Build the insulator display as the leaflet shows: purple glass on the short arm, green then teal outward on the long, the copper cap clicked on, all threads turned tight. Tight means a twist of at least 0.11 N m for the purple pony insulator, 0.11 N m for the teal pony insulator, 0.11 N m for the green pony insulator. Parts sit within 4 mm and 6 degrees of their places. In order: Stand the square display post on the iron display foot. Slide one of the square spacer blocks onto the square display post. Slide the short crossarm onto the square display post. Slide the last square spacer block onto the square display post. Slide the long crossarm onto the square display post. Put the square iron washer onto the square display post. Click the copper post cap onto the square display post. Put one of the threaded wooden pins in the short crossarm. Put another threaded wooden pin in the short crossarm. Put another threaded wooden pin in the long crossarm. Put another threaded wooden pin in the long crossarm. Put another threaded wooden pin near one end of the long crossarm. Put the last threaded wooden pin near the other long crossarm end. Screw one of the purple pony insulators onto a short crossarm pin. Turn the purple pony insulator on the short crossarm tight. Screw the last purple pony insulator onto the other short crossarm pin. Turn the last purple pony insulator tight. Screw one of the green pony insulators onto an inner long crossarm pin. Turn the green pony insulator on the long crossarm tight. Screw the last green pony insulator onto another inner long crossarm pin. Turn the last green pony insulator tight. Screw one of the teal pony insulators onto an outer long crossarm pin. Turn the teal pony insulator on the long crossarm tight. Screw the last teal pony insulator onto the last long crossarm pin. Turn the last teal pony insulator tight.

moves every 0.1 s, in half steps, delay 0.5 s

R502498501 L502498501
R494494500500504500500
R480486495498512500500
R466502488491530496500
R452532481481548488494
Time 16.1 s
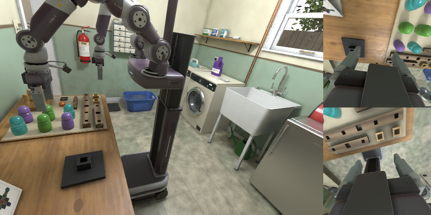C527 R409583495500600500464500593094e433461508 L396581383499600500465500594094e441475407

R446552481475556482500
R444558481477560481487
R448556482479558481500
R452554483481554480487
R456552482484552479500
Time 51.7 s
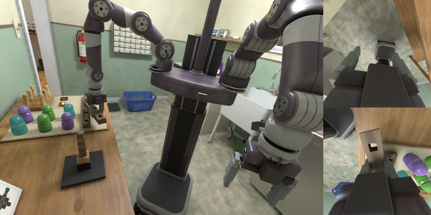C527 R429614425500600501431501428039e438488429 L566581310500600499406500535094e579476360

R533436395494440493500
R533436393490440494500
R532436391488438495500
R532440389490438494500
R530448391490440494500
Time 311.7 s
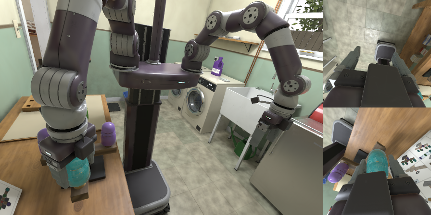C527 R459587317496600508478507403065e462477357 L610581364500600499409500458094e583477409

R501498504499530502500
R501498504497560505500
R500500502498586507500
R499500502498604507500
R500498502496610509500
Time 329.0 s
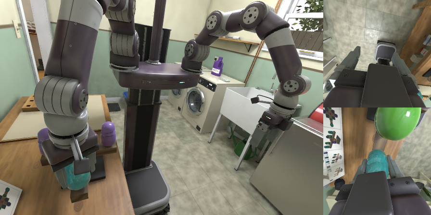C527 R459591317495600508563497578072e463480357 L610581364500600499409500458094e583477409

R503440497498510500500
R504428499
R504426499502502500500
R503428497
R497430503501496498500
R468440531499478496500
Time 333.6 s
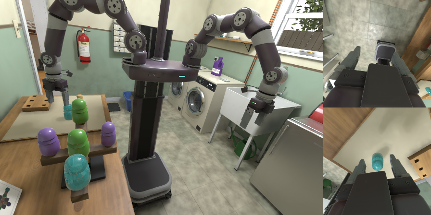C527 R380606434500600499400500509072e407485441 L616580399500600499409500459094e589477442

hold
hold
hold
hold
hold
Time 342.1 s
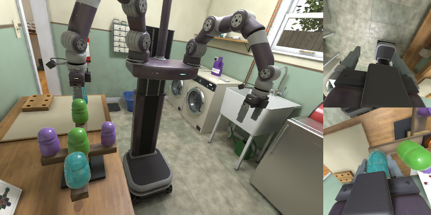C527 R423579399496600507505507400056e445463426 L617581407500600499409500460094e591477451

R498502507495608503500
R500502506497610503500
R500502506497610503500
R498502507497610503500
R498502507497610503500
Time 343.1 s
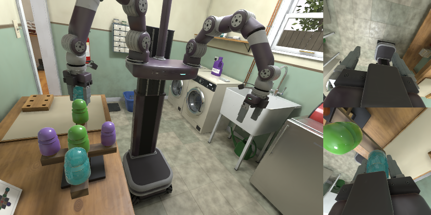C527 R422582400499600502408498538056e443464427 L617581406500600499409500460094e591477451

R498500509500610500500
R500500506502608500500e503506503
R501500506502610500500
R501498506500610500500
R501498504500610500500
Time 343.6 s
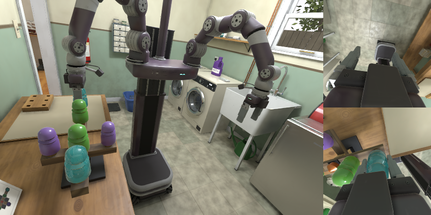C527 R422583401500600499489500599056e442465428 L617581406500600499409500460094e591477451

R501500504502608500500
R499498504500604500500
R499498504500580502500
R499502504500554502520
R499500504500526502500
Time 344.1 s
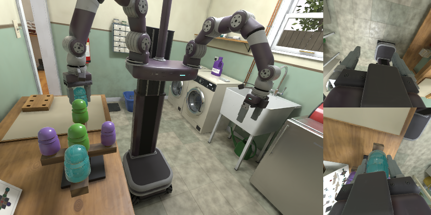C527 R422584402500600499587500549056e442466429 L617581407500600499409500460094e591477451

hold
R500498502500500500500
hold
hold
hold
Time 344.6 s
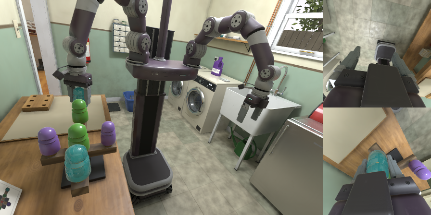C527 R422584402500600500599500486075e442466429 L617581407500600499409500460094e591477451

R500498502
hold
hold
R500498502500470500500
R502496500500438500500
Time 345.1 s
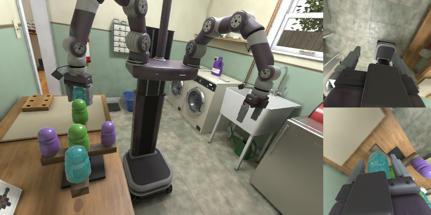C527 R421584402499600500599501486076e442466429 L617581406500600499409500460094e591477451

R502496500500416500500
R500496500500400500500
R500496500500394500500
R500496500500394500500
R500496502500394500500
R501498504500394500500
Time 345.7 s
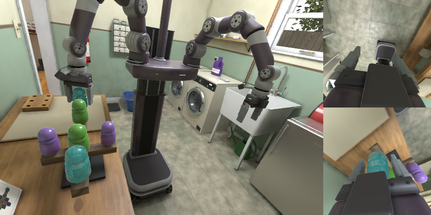C527 R422584401499600500598501517076e442466429 L617581407500600499409500460094e591477451

R501498504500394500500
R500498502500394500500
R500498502500394500500
R500498502500394500500
R500498502500394500500
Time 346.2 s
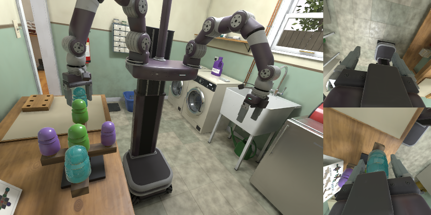C527 R422584401500600500537500593076e443465429 L617581407500600499409500460094e591477451

R500498502500394500500
R500498502500394500500
R500498502498394500490
R501498504498394500500
R499498504500394502500
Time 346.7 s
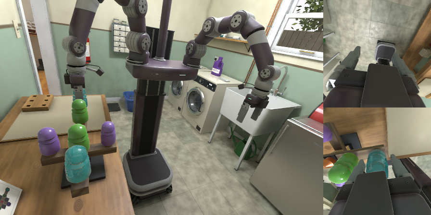C527 R422584401500600500431500572076e442465428 L617581407500600499409500460094e591477451

R499498502500396502500
R500498502500398500500
R500498502500420500500
R500498502500450500460
R500498502500474500460
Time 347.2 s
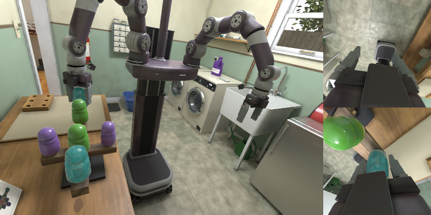C527 R422584401500600500403500478066e442465429 L617581407500600499409500460094e591477451

R500498502498492500460
R500498502498500500490
R500498502500506500490
R500498502500532500490
R500498502500564500500
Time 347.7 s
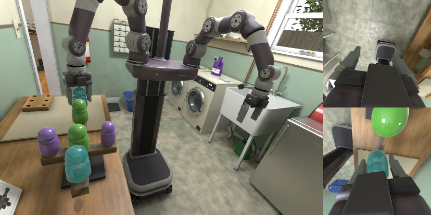C527 R422584401500600500435500424056e442465428 L617581407500600499409500460094e591477451

R501498504500590500500
R501500504500604500500
R501500504500610500500
R501498504500614500500
R499498504500614500500
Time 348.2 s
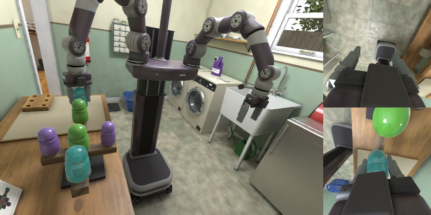C527 R422584401500600500423500436056e442465428 L617581406500600499409500460094e591477451

R499500504500612498500
R499500504500614500500
R501498504500614500500
R501498504500612500500
R501498504500612500500
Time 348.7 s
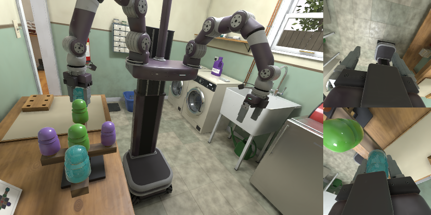C527 R422584401499600500406500533056e442465428 L617581406500600499409500460094e591477451

R501498504500612500500
R499498504500614498500
R499500504500614498500
R501500504502614500500
R501498504502614500500
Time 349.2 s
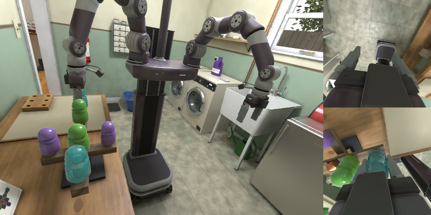C527 R422584401500600499497501600056e442465428 L617581406500600499409500460094e591477451

R501498504500612500500
R501498504500612500500
R501498504500606500500e505504503 Le500500500
R499498504500582500500
R499498504500556500513
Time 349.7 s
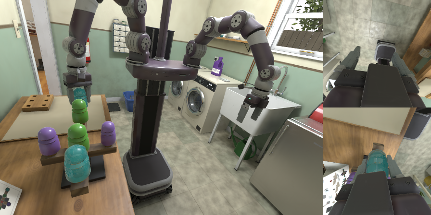C527 R422584401500600500588500547056e442465428 L617581406500600499409500460094e591477451

R499498502500528500500
R500498502
R500498502
R500498502500500502500
hold
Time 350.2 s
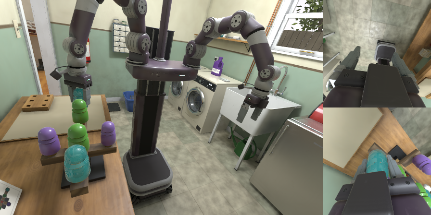C527 R422585401500600499593500464067e442466428 L617581406500600499409500460094e591477451

hold
hold
R500498502500468500500
R500498502500434500500
R500498502500410500500
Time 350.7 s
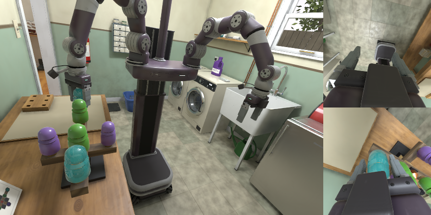C527 R422585401499600500592500460069e442466428 L617581407500600499409500460094e591477451

R502498501500394500500
R502498501500390500500
R501498504500388500500
R501498504500386500500
R500498502500386500500
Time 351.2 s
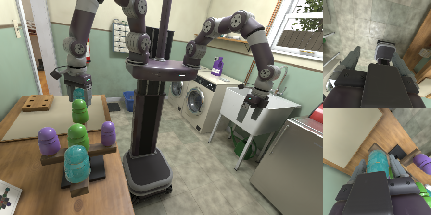C527 R422585401499600500600501494069e442466428 L617581407500600499409500460094e591477451

R500498502500388500500
R500500502500388500500
R500500502500386500500
R500498502500386500500
R500498502500386500500
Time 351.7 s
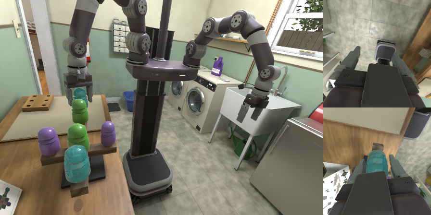C527 R422585401500600500542500591069e442466428 L617581407500600499409500460094e591477451

R499498504500388500500
R499498504500386500500
R500498502500388500497
R500498502500388500500
R500498502500388500500
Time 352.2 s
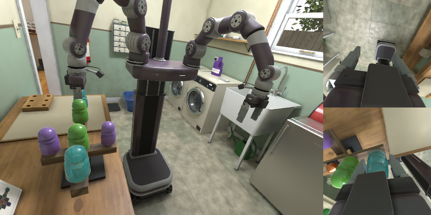C527 R422585401500600500448500585069e442466428 L617581407500600499409500460094e591477451

R500498502500386500500
R500498502498390500500
R500498502498416500500
R501498504500446502460
R500498502500472502460
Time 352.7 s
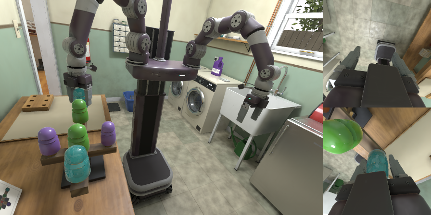C527 R422585401500600500400500493066e442466428 L617581407500600499409500460094e591477451

R500498502500492500460
R500498502500500500490
R501498504500506500490
R501498504500532500490
R499500502500564500500
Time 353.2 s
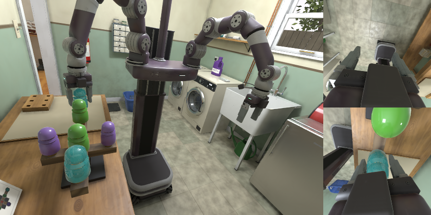C527 R422585401499600500434500424056e442466428 L617581407500600499409500460094e591477451

R499500502500590500500
R500498502500604500500
R501498504500610500500
R501500504500612500500
R501500504500614500500
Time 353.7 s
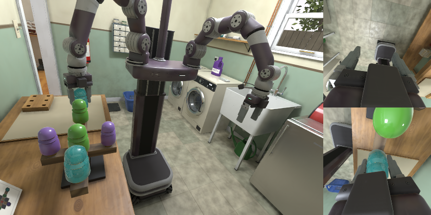C527 R422585401500600500418500442056e442466428 L617581407500600499409500460094e591477451

R499498502500612500500
R499498502500614500500
R499500504500614500500
R501500504500612500500
R501498504500612500500
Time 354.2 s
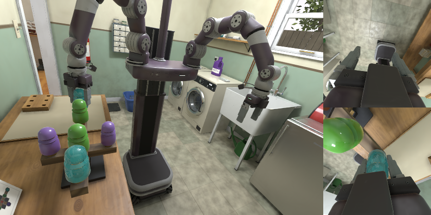C527 R422585401500600500405500533056e442466428 L617581406500600499409500460094e591477451

R501498504500612500500
R499498504500612500500
R499498504502612500500
R499500504502614500500
R501500504500614500500
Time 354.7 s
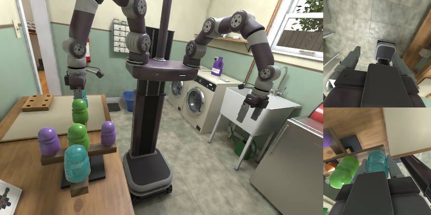C527 R422585401500600500498500600056e442466428 L617581406500600499409500460094e591477451

R501498504500612500500
R501498504502612500500
R501498504502608500500
R501498504500582502500
R499498504500554502513
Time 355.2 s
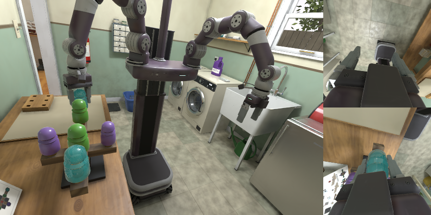C527 R422586401500600500588500548056e441466427 L617581406500600499409500460094e591477451

R499498504500528500500
hold
R500498502
hold
hold
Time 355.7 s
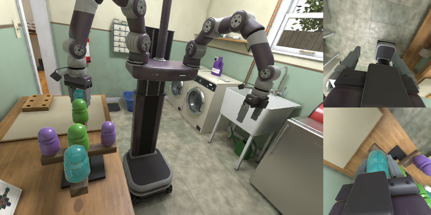C527 R422586401500600500595500468056e441466427 L617581406500600499409500460094e591477451

hold
hold
R500498502500468500500
R500498502500434500500
R500498502500412500500
